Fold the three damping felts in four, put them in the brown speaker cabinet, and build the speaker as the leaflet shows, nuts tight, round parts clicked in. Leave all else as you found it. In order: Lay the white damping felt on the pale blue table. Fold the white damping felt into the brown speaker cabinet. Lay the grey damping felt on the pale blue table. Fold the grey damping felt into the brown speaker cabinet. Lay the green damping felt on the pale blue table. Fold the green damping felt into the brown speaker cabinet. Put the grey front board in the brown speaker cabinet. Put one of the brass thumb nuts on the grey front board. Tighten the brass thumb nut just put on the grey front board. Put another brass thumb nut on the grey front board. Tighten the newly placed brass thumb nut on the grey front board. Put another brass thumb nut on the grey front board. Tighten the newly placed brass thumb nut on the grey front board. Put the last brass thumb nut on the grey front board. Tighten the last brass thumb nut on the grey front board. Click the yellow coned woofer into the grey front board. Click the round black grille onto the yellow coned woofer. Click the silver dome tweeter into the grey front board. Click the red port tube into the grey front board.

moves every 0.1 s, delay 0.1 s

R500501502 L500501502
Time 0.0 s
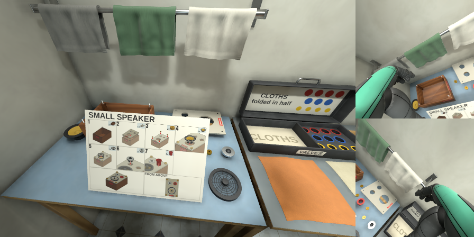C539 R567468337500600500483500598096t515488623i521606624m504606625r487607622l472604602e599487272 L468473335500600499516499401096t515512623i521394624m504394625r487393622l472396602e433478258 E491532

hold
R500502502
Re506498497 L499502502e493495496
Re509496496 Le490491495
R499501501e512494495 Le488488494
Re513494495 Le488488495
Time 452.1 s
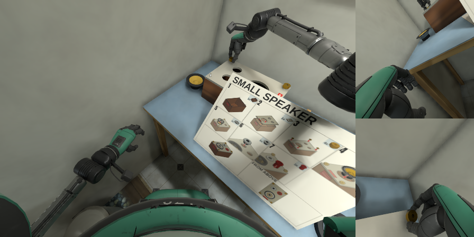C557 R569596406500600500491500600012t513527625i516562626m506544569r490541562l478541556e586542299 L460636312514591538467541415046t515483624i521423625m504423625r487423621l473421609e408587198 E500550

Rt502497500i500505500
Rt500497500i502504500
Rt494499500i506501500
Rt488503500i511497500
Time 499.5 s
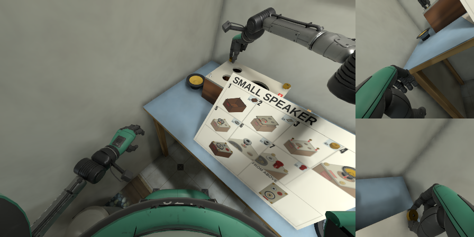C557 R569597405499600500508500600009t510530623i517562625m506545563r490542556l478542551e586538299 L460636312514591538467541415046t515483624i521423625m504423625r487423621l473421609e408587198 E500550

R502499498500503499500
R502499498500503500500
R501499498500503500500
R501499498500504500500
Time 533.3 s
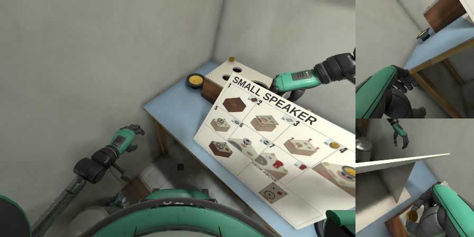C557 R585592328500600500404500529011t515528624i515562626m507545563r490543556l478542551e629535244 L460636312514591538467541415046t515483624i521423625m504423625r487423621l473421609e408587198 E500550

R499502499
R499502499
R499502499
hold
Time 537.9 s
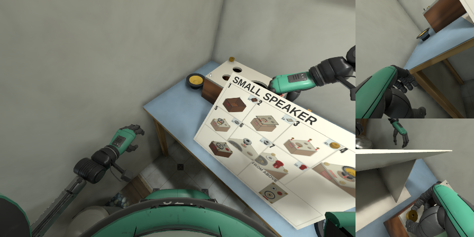C557 R585595329500600501404500529010t515528624i515562626m507545563r490543556l478542551e629535245 L460636312514591538467541415046t515483624i521423625m504423625r487423621l473421609e408587198 E500550

hold
Rt500507498i501493498m500500501r500500501l500500501
Rt500496500i500504500m500500502r500499502
Rt499495500i501505500m500500503r500499502l500499502
Rt494497500i506503500m500500503r500499502l501499502
Rt488502500i511498500r500500502
Rt486506500i513494500m500500502l501500502
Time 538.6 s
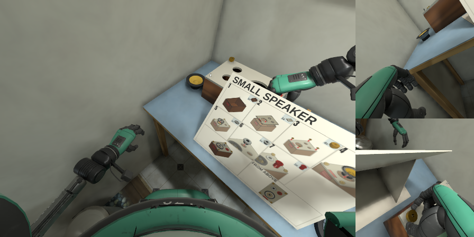C557 R585595329500600501404500529017t512524624i519566626m507545567r490542558l478541553e629535245 L460636312514591538467541415046t515483624i521423625m504423625r487423621l473421609e408587198 E500550

Rt490508500i509493500r500500501
Rt498509500i502492499r500500501
Rt506511499i496489497m500500501r500500501
Rt510512498i493487496l500500501
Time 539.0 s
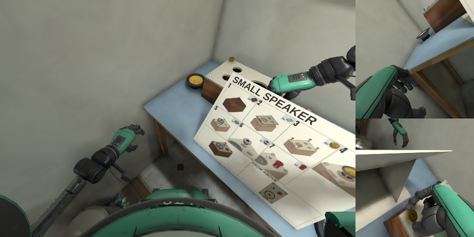C557 R585595329500600501404500529003t501533624i529557625m507545568r490542560l479541555e629535245 L460636312514591538467541415046t515483624i521423625m504423625r487423621l473421609e408587198 E500550

Rt511508499i494491497m500500501r500500501
hold
Rt511508499
Rt512509498i495491496m500500501
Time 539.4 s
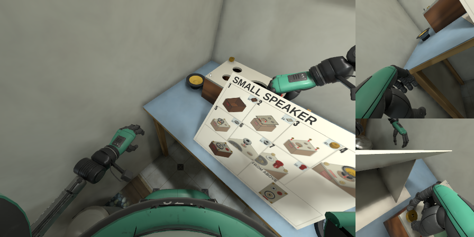C557 R585595329500600501404500529004t503532624i526557626m507545569r490542561l478541556e629535245 L460636312514591538467541415046t515483624i521423625m504423625r487423621l473421609e408587198 E500550

Rt512509497i494491496
Rt513510497i494491496
Rt512511497i494490496
Rt512513497
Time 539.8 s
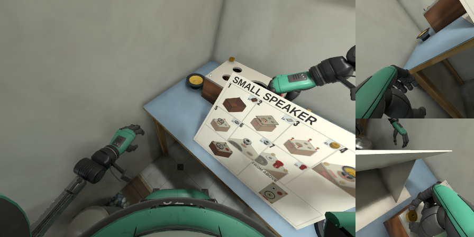C557 R585595329500600501404500529009t508529624i521560626m507545570r490542561l478541556e629535245 L460636312514591538467541415046t515483624i521423625m504423625r487423621l473421609e408587198 E500550

Rt510514496i497488496
Rt504500499i497501499
Rt503497499i499504500
Rt501496500i500504500
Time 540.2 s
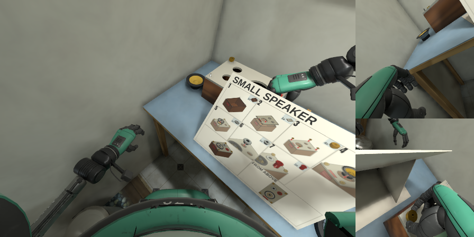C557 R585595329500600501404500529013t514526624i515563626m507545570r490542561l478541556e629535245 L460636312514591538467541415046t515483624i521423625m504423625r487423621l473421609e408587198 E500550

Rt497498500i504502500
Rt490501500i509499500
Rt486505500i513495500
Rt487507500i512493500
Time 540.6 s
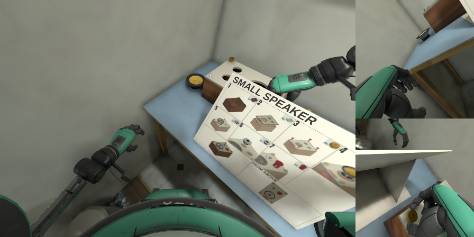C557 R585595329500600501404500529015t509525624i522565626m507545570r490542561l478541556e629535245 L460636312514591538467541415046t515483624i521423625m504423625r487423621l473421609e408587198 E500550

Rt494508499i505493499
Rt504510499i498490498
Rt509512499i493488497
Rt512509500r500500501
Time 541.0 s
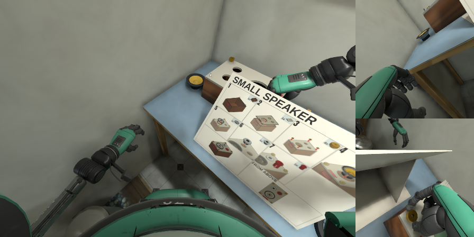C557 R585595329500600501404500529003t501533624i529556625m507545570r490542561l478541556e629535245 L460636312514591538467541415046t515483624i521423625m504423625r487423621l473421609e408587198 E500550

hold
Rt511508499i495491497
R499501498t511508498i494491496
Rt512509497i493491495
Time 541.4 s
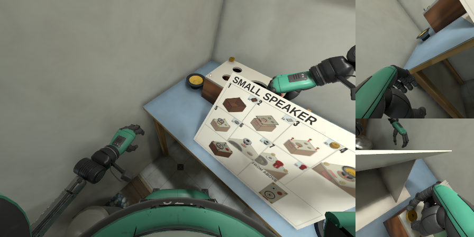C557 R585595329500600501404500529004t503532625i527557626m507545570r490542562l478541556e629535245 L460636312514591538467541415046t515483624i521423625m504423625r487423621l473421609e408587198 E500550

Rt513510497
Rt513511497i495490496
Rt513512496i496489496
Ri496488496
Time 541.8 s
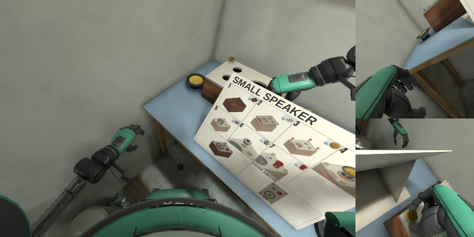C557 R585595329500600501404500529010t509528624i520562626m507545570r490542562l478541556e629535245 L460636312514591538467541415046t515483624i521423625m504423625r487423621l473421609e408587198 E500550

Rt505500500i496500500
Rt502498500i498502500
Rt501496500i500504500
Rt499497499i502502499
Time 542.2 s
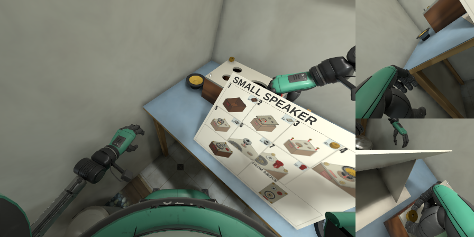C557 R585595329500600501404500529014t515526624i515565626m507545570r490542562l478541556e629535245 L460636312514591538467541415046t515483624i521423625m504423625r487423621l473421609e408587198 E500550

Rt493499500i507500500
Rt487503500i512497500
Rt486507500i513494500
Rt491508500i508493500
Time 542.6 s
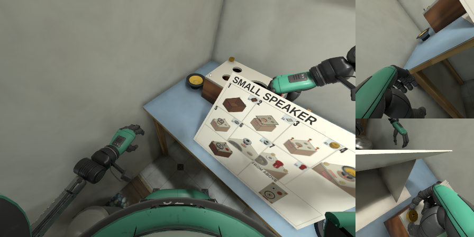C557 R585595329500600501404500529014t505525624i525564626m507545570r490542562l478541556e629535245 L460636312514591538467541415046t515483624i521423625m504423625r487423621l473421609e408587198 E500550

Rt500510500i501491499
Rt507512499i495488497
Rt510513498i493487496
Rt511508499i494492497
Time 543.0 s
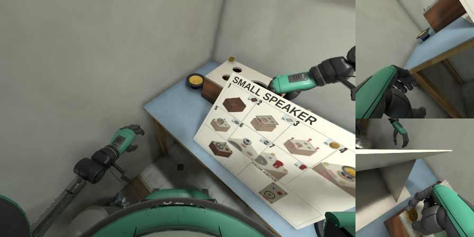C557 R585595329500600501404500529002t501533624i529555625m507545570r490542562l478541556e629535245 L460636312514591538467541415046t515483624i521423625m504423625r487423621l473421609e408587198 E500550

Rt511508499
Rt511508498i494492496
Rt512509497i495492496
Ri494491496
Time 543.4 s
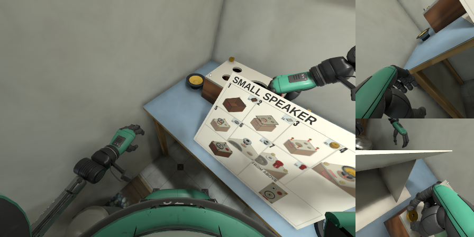C557 R585595329500600501404500529006t505530625i525558626m507545570r490542562l478541556e629535245 L460636312514591538467541415046t515483624i521423625m504423625r487423621l473421609e408587198 E500550

Rt512512497i495491496
R499500499i495490496
Rt509513496i496489496
hold
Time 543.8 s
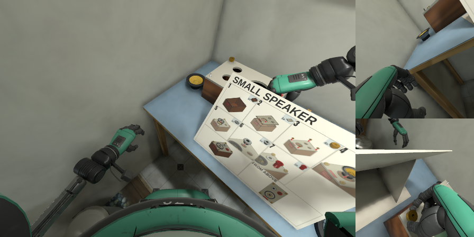C557 R585595329500600501404500529010t513528625i518561626m507545570r490542562l478541556e629535245 L460636312514591538467541415046t515483624i521423625m504423625r487423621l473421609e408587198 E500550

Rt502499499i498501500
Rt500496500i500504500
Rt499496500i501504500
Rt495498500i505502500
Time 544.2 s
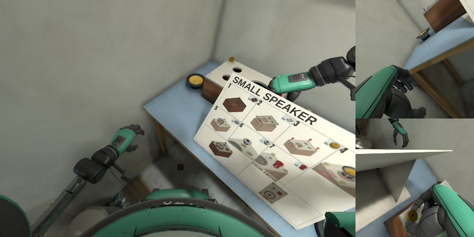C557 R585595329500600501404500529014t515526624i515565626m507545570r490542562l478541556e629535245 L460636312514591538467541415046t515483624i521423625m504423625r487423621l473421609e408587198 E500550

Rt489501500i510499500
Rt486505500i513495500
Rt488507500i511494500
Rt496508499i503492499
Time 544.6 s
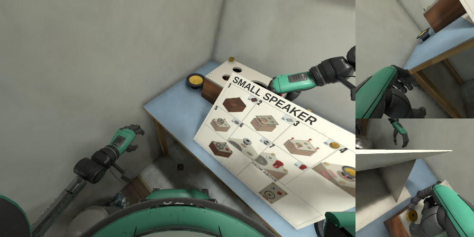C557 R585595329500600501404500529014t505526624i526564626m507545570r490542562l478541556e629535245 L460636312514591538467541415046t515483624i521423625m504423625r487423621l473421609e408587198 E500550

Rt505511499i497489498
Rt510513498i493487496
Rt511508499i494491497
hold
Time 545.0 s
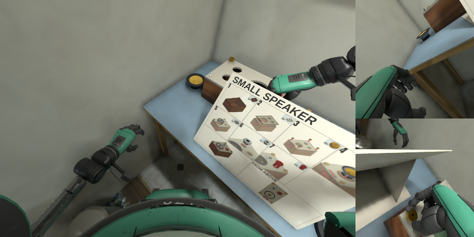C557 R585595329500600501404500529002t502534624i528556625m507545570r490542562l478541556e629535245 L460636312514591538467541415046t515483624i521423625m504423625r487423621l473421609e408587198 E500550

Rt511507499i495492497
Rt511508498i494492496
Rt512509498
Rt512510497i494491496
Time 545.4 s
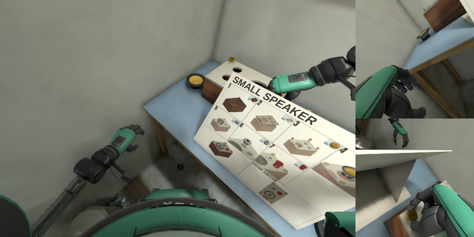C557 R585595329500600501404500529006t505531624i524559626m507545570r490542562l478541556e629535245 L460636312514591538467541415046t515483624i521423625m504423625r487423621l473421609e408587198 E500550

Rt512511497i495490496
Rt511512496i496489496
Ri497488496
Rt503500500i497500500
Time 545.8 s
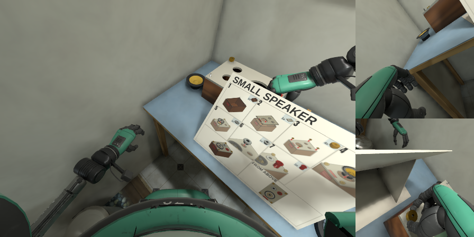C557 R585595329500600501404500529010t513528624i518562626m507545570r490542562l478541556e629535245 L460636312514591538467541415046t515483624i521423625m504423625r487423621l473421609e408587198 E500550

Rt502497500i499503500
Rt501496500i500504500
Rt498497499i503502499
Rt492499499i508500499
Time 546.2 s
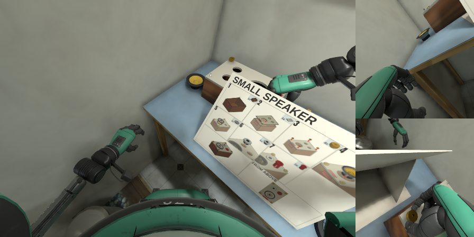C557 R585595329500600501404500529015t515525624i516565626m507545570r490542562l478541556e629535245 L460636312514591538467541415046t515483624i521423625m504423625r487423621l473421609e408587198 E500550

Rt487504500i512496500
Rt486507500i512494500
Rt493508500i507493500
Rt501510500i499491499
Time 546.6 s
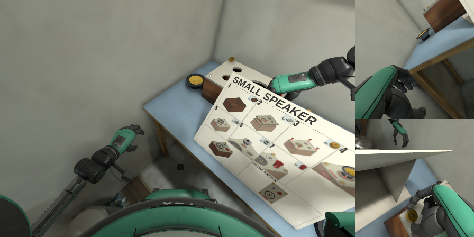C557 R585595329500600501404500529009t500529624i530561626m507545570r490542562l478541556e629535245 L460636312514591538467541415046t515483624i521423625m504423625r487423621l473421609e408587198 E500550

Rt508512499i494488497
Rt510512498i493488496
Rt511508499i495491497
Rt511507499i495491497
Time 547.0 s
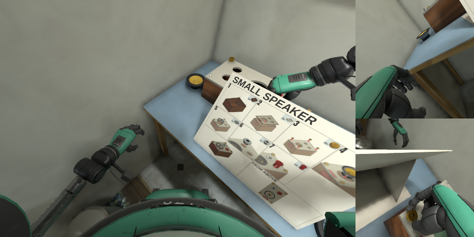C557 R585595329500600501404500529002t502534624i528557626m507545570r490542562l478541556e629535245 L460636312514591538467541415046t515483624i521423625m504423625r487423621l473421609e408587198 E500550

Rt511508498i494491496
Rt512508498i494491496
Rt512509497i494491495
Rt512511497i494490496
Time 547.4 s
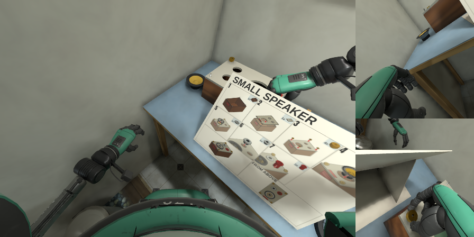C557 R585595329500600501404500529007t506530624i524559626m507545570r490542562l478541556e629535245 L460636312514591538467541415046t515483624i521423625m504423625r487423621l473421609e408587198 E500550

Rt512512497i495489496
Rt511513496i497488496
Ri499487496
Rt503499499i498501499
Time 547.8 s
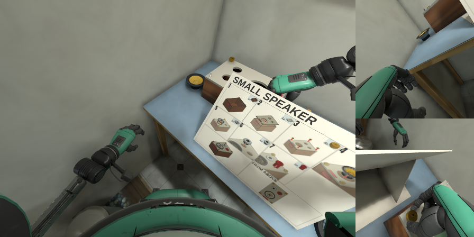C557 R585595329500600501404500529011t514528624i517563626m507545570r490542562l478541556e629535245 L460636312514591538467541415046t515483624i521423625m504423625r487423621l473421609e408587198 E500550

Rt501496500i499504500
Rt499496500i501503500
Rt494498500i506501500
Rt488502500i511497500
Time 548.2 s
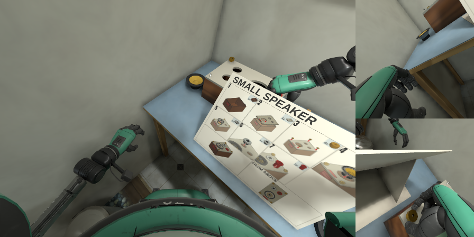C557 R585595329500600501404500529016t515524624i516566626m507545570r490542562l478541556e629535245 L460636312514591538467541415046t515483624i521423625m504423625r487423621l473421609e408587198 E500550

Rt486506500i513494500
Rt490508500i509493500
Rt498509500i502492499
Rt506511499i496489497
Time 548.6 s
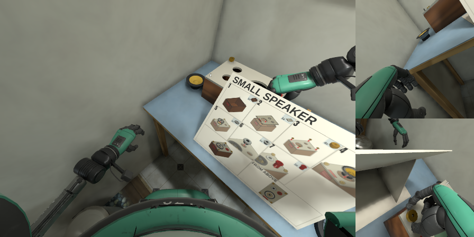C557 R585595329500600501404500529007t500530624i531560626m507545570r490542562l478541556e629535245 L460636312514591538467541415046t515483624i521423625m504423625r487423621l473421609e408587198 E500550

Rt510512498i493487496
Rt511509499i494491497
Rt510508499
Rt510508498i494492496
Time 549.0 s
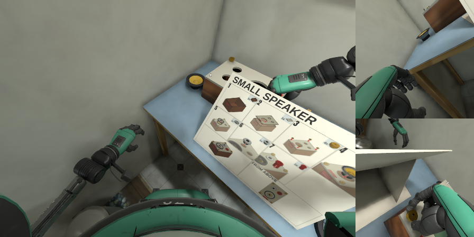C557 R585595329500600501404500529003t503532625i527556626m507545570r490542562l478541556e629535245 L460636312514591538467541415046t515483624i521423625m504423625r487423621l473421609e408587198 E500550

Rt511509497i494492496
Rt512510497i494491496
Rt511511497i494491496
Rt511513496
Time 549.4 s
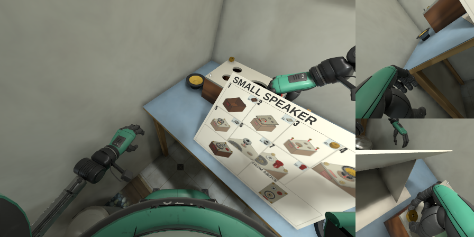C557 R585595329500600501404500529009t508528625i523560626m507545570r490542562l478541556e629535245 L460636312514591538467541415046t515483624i521423625m504423625r487423621l473421609e408587198 E500550

Ri496489496
Rt508514496
Rt502500500i498501500
Rt500496500i499504500
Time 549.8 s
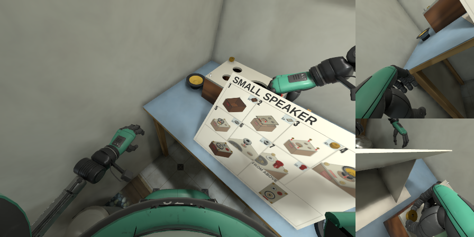C557 R585595329500600501404500529011t516528624i516562626m507545570r490542562l478541556e629535245 L460636312514591538467541415046t515483624i521423625m504423625r487423621l473421609e408587198 E500550

Ri500504500
Rt496497499i504502499
R499501499t490500500i509499500
Rt486505500i513496500
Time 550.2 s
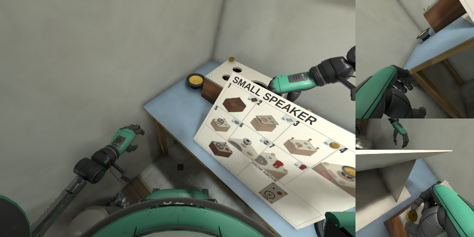C557 R585595329500600501404500529016t513524624i518566625m507545570r490542562l478541556e629535245 L460636312514591538467541415046t515483624i521423625m504423625r487423621l473421609e408587198 E500550

Rt487507500i511494500
Rt494508499i505493499
Rt503510499i498490498
Rt509512499i493487497
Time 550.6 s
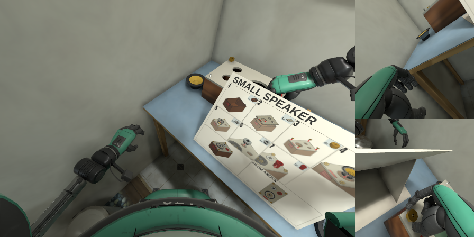C557 R585595329500600501404500529005t500531624i530559625m507545570r490542562l478541556e629535245 L460636312514591538467541415046t515483624i521423625m504423625r487423621l473421609e408587198 E500550

Rt511508500
Rt511507499
Ri495492497
Rt511508498
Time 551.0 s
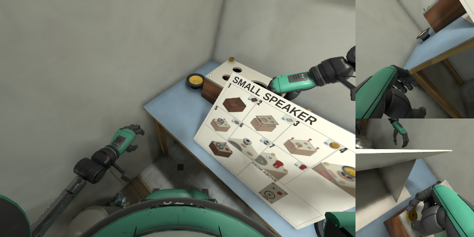C557 R585595329500600501404500529003t504532624i527556626m507545570r490542562l478541556e629535245 L460636312514591538467541415046t515483624i521423625m504423625r487423621l473421609e408587198 E500550

Rt511509498i494492496
Rt512510497i494491496
Rt512511496i494490495
Rt511512496i495489496
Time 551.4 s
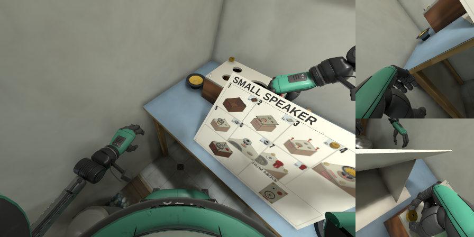C557 R585595329500600501404500529008t509529624i521560626m507545570r490542562l478541556e629535245 L460636312514591538467541415046t515483624i521423625m504423625r487423621l473421609e408587198 E500550

Rt509513496
Rt503500500i497500500
Rt502498500i499502500
Rt501495500i499504500
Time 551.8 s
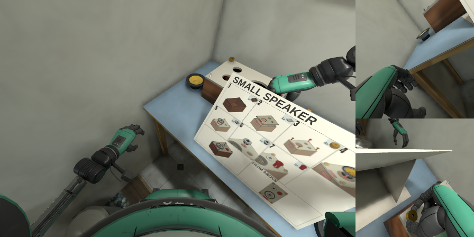C557 R585595329500600501404500529012t514527624i515563626m507545570r490542562l478541556e629535245 L460636312514591538467541415046t515483624i521423625m504423625r487423621l473421609e408587198 E500550

Rt499496499i502503499
Rt493499500i507501500
Rt487503500i512497500
Rt486507500i513494500
